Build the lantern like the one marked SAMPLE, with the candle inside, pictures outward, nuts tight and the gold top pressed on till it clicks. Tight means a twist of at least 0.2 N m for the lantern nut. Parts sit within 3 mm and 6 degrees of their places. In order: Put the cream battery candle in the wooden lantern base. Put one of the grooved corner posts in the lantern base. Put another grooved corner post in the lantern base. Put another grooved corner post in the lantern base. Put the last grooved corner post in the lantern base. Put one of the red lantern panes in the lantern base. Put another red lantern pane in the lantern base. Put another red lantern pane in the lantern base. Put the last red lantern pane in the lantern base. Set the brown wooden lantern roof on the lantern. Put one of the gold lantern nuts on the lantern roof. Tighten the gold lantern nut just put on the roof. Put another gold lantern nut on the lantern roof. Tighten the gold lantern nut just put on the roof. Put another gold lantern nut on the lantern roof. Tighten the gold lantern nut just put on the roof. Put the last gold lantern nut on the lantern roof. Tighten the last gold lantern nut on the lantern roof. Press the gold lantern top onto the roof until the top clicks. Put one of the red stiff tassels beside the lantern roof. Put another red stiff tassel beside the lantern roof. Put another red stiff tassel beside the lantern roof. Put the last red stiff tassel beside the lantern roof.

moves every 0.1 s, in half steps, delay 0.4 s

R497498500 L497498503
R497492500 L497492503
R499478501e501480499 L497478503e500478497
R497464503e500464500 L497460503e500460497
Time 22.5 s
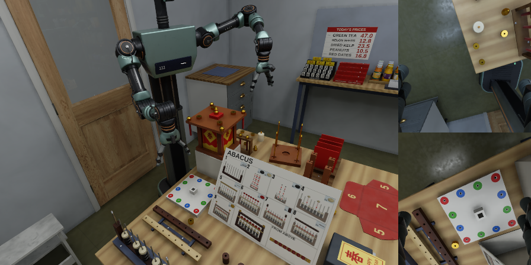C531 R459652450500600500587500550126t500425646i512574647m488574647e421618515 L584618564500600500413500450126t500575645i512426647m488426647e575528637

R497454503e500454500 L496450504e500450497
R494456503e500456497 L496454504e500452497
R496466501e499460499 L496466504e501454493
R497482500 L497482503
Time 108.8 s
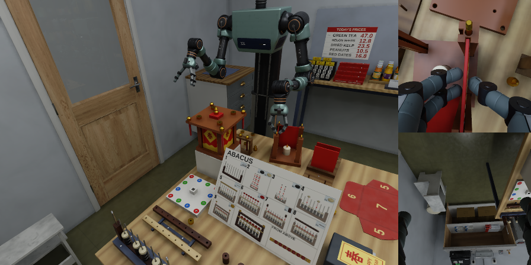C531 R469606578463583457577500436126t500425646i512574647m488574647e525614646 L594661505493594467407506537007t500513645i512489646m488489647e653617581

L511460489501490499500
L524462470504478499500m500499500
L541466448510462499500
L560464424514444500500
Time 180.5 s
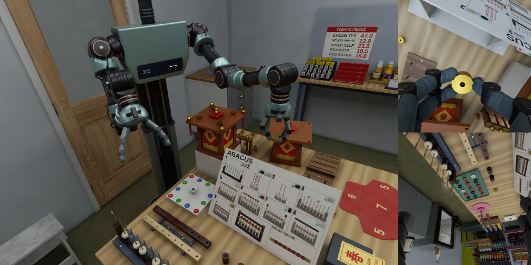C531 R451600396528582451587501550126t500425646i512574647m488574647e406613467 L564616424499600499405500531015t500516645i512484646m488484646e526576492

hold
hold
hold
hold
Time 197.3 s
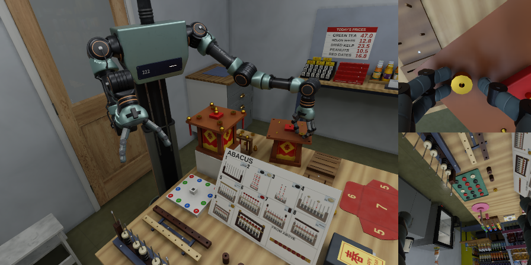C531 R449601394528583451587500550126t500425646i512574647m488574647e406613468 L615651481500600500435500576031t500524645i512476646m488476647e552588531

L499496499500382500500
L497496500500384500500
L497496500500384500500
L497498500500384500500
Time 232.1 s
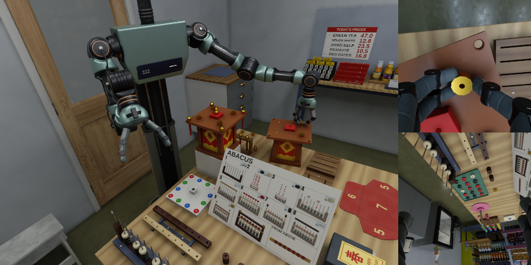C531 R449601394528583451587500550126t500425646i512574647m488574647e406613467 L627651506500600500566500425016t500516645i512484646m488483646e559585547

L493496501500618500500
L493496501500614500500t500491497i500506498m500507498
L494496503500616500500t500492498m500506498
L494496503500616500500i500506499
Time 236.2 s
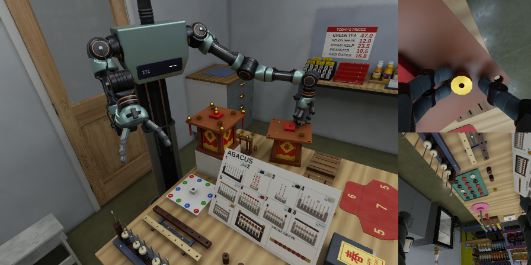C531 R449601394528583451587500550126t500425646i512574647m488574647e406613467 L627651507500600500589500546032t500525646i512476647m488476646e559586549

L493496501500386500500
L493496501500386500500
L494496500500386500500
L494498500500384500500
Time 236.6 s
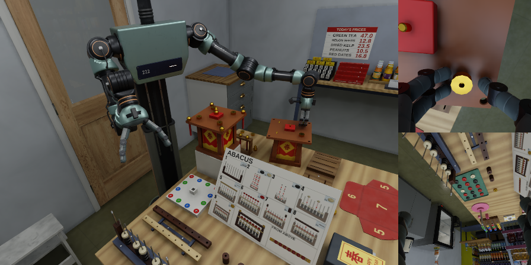C531 R449601394528583451587500550126t500425646i512574647m488574647e406613467 L627651508500600500526500597032t500525646i512476647m488476646e559586549

L496498499499384499500
L496496499499386499500
L496496499500386500500
L496496499500384500500
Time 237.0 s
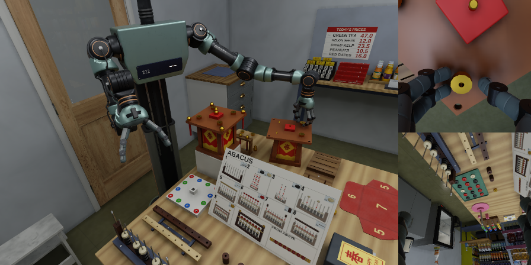C531 R449601394528583451587500550126t500425646i512574647m488574647e406613467 L626651508500600500446500584032t500525646i512476647m488476646e558586550

L496496499500384500500
L496496499500384500500
L497498497500384500500
L499498499500382500500
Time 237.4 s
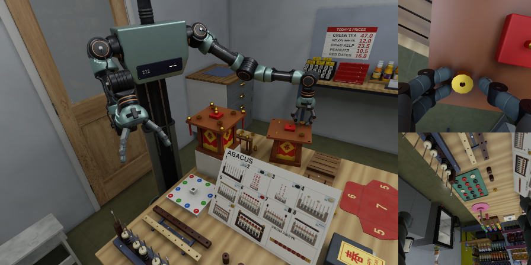C531 R449601394528583451587500550126t500425646i512574647m488574647e406613467 L626651507500600500400500507032t500525646i512476647m488476646e558586549

L499496501500386500500
L499496501500386497500
L500496500501384499500
L499498501500384500500
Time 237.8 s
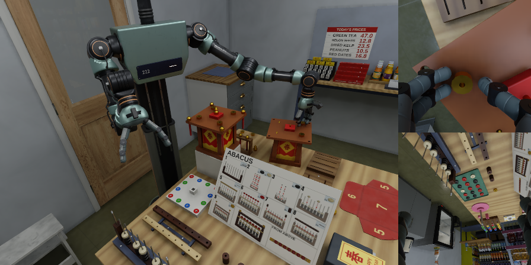C531 R449601394528583451587500550126t500425646i512574647m488574647e406613467 L626651506500600500422500438032t500525646i512476647m488476646e558586549

L499496501500386500500t500496500i500504500m500504500
L500496503500384500500t500495500i500505500m500505500
L499496501500390500500t500495500i500505500
L499498501500432500500t500495500i500505500m500505500
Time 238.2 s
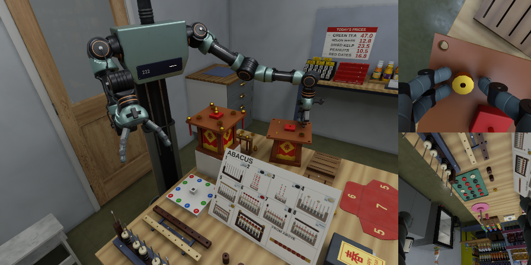C531 R449601394528582451587500550126t500425646i512574647m488574647e406613467 L627651506500600500493500400032t500525646i512476647m488476646e558586548

L496496501501474499500t500495500i500505500m500505500
L496496501t500498500i500501500m500501500
L496496501499500499500t500497499i500502499m500502499
Lt500492497i500506498m500505498
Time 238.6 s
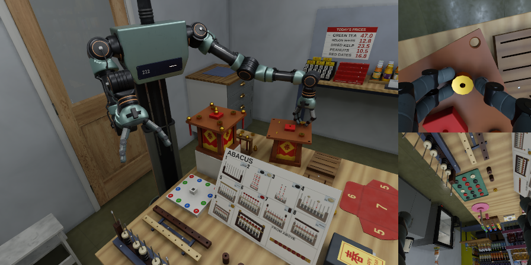C531 R449601394528583451587500550126t500425646i512574647m488574647e406613467 L627651506500600500565500424022t500520645i512481647m488481646e559585547

Lt500488494i500510496m500509496
L497496500500508500500m500508497
L494496500500546500500t500488495i500509497m500510497
L494494500500588500500
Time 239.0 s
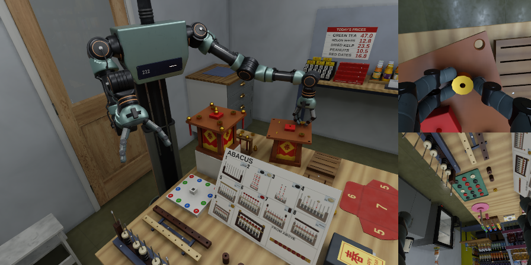C531 R449601394528583451587500550126t500425646i512574647m488574647e406613467 L627651507500600500569500427018t500518646i512482647m488482646e559585548

L494496500500610500500
L493496501500614500500m500509497
L493496501500616500500
L493496501500616500500
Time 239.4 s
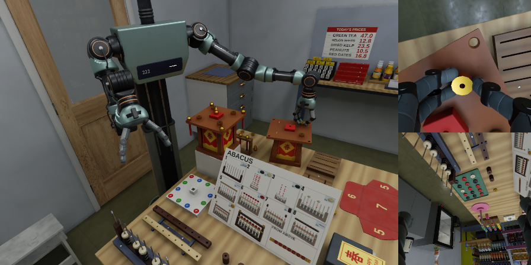C531 R449601394528583451587500550126t500425646i512574647m488574647e406613467 L627651506500600500542500409015t500516645i512485646m488484646e559585548

L492496503499618499500
L493496504499616499500
L493496504500614500500
L494496506500616500500
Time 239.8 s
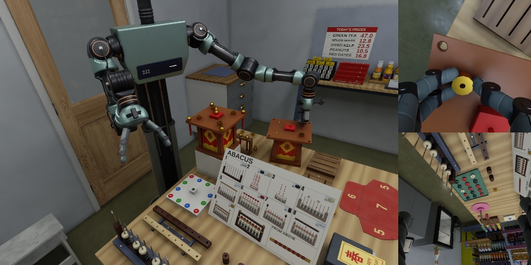C531 R449601394528583451587500550126t500425646i512574647m488574647e406613467 L627651506500600500472500404015t500516645i512485646m488484646e558586548

L496496504500614500500
L496496504500614500500
L497496506500614500500
L497496506500616500500
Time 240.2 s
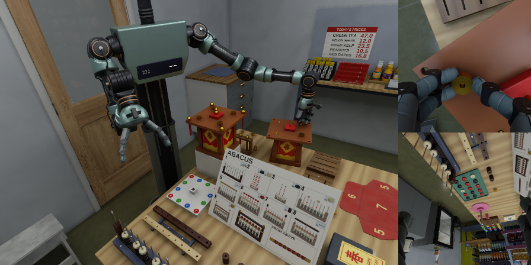C531 R449601394528583451587500550126t500425646i512574647m488574647e406613467 L626651506500600500410500457015t500516645i512484646m488484646e558586549

L497496506500614500500
L499496504500616500500
L499496504500614500500
L499496504500618500500
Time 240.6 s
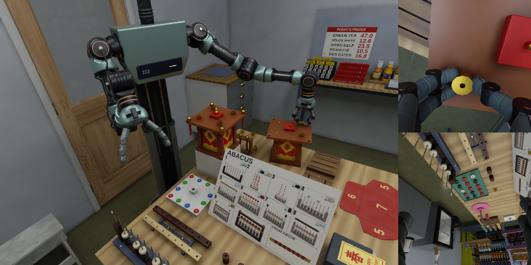C531 R449601394528583451587500550126t500425646i512574647m488574647e406613468 L626651507500600500407500537015t500516645i512484646m488484646e558586549

L500496503500616500500
L500496503500616500500
L500496503500614500500
L500496500500618500500
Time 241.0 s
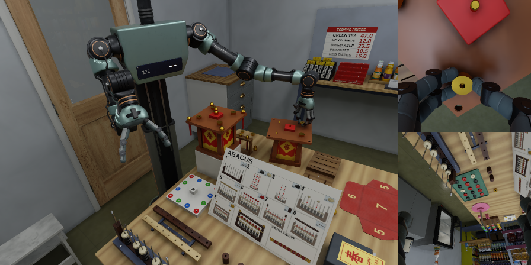C531 R449601394528583451587500550126t500425646i512574647m488574647e406613468 L626651507500600500465500594015t500516645i512484646m488484646e558586550

L500496500500616497500
L500496500499614499500
L499496499500616500500
L499496499501616499500t500492497i500507498m500507498
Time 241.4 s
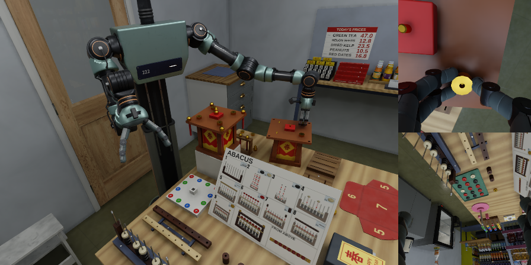C531 R449601394528583451587500550126t500425646i512574647m488574647e406613468 L627651507499600500555500583015t500516645i512484646m488484646e559585548

L497496497501616499500t500497499i500502499m500502499
L496496499500608500500t500501500i500499500m500499500
L497496500500570500500t500502500i500498500m500498500
Lt500503500i500497500m500497500
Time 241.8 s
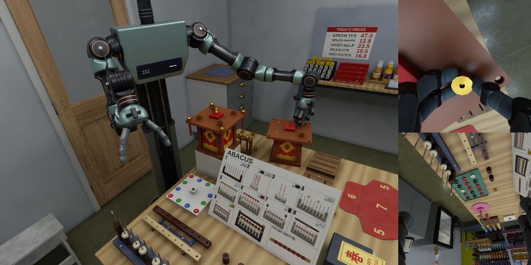C531 R449601394528583451587500550126t500425646i512574647m488574647e406613468 L627651507500600500599500516015t500516645i512484646m488484646e559585548

Lt500504500i500496500m500496500
L496496501500500500500t500506500i500495500m500494500
hold
L496496501500482500500m500498500
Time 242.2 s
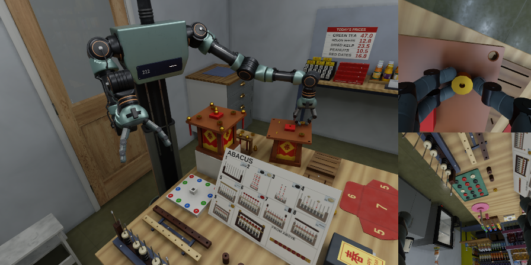C531 R449601394528583451587500550126t500425646i512574647m488574647e406613468 L627651507500600500594500465019t500518645i512482647m488481646e559585547

L497498503500440500500t500502500
L497498503499404499500
L496496504499386499500t500501501
L494496506500382500500
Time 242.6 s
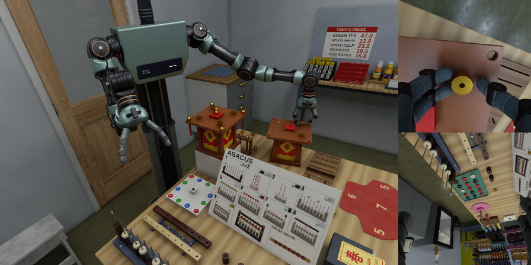C531 R449601394528582451587500550126t500425646i512574647m488574647e406613468 L627651507500600500594500466030t500523645i512477647m488476646e559585547

L496496504500386500500
L494498503500384500500
L494498503500384500500
L494498503500384500500
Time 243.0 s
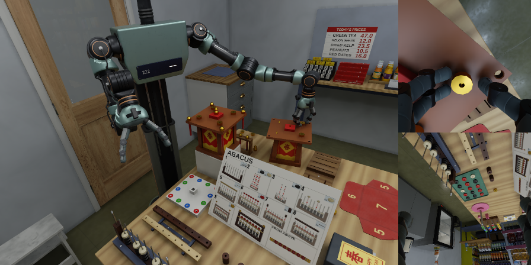C531 R449601394528583451587500550126t500425646i512574647m488574647e406613467 L627651507500600500595500532032t500525645i512477647m488476646e559585548

L493496501500384500500
L493496501500386500500
L493496501500386500500
L494496500499384499500
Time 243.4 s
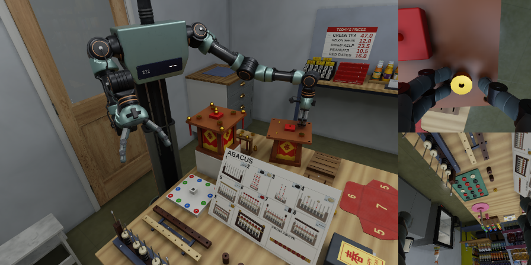C531 R449601394528583451587500550126t500425646i512574647m488574647e406613467 L627651508500600500529500596032t500525646i512477647m488476646e559586549

L494496500499384499500
L496498499500384500500
L496498499500386500500
L494496497500386500500
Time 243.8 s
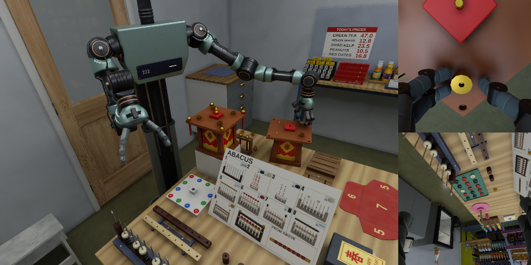C531 R449601394528583451587500550126t500425646i512574647m488574647e406613467 L626651508500600500459500591032t500525646i512477647m488476646e558586549

L496496499500384500500
L497496497500386500500
L496498499500386500500
L497498500500386500500
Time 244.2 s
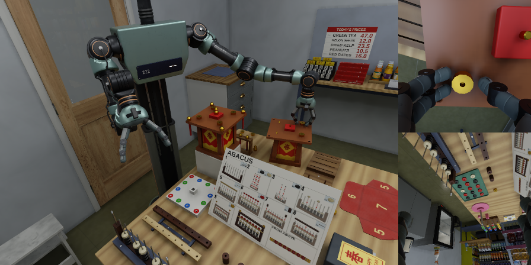C531 R449601394528583451587500550126t500425646i512574647m488574647e406613467 L626651507500600500402500521032t500525646i512477647m488476646e558586549

L497496500501384499500
L499496499501382499500
L499496499499384499500
L500496500499384499500
